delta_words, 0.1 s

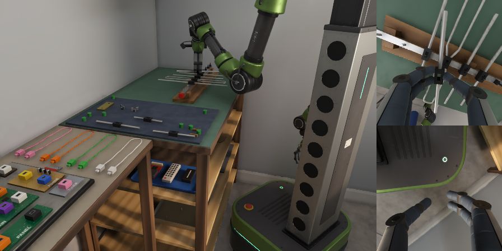R 627 845 1331, -7 99 10, -60 -12 79, 30, tips 0 -24 146, 12 23 147, -12 23 147. L 47 346 1397, 0 100 -1, 1 1 100, 13, tips 0 15 145, 12 -15 147, -12 -15 147. Base. Camera 1260, 0 42 91, 100 0 0

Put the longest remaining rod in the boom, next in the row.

R right 0 close 1t500500501 L right 17 down 1 away 75 tipaway 1 cw 8 close 13t500491497i500508497m500509497
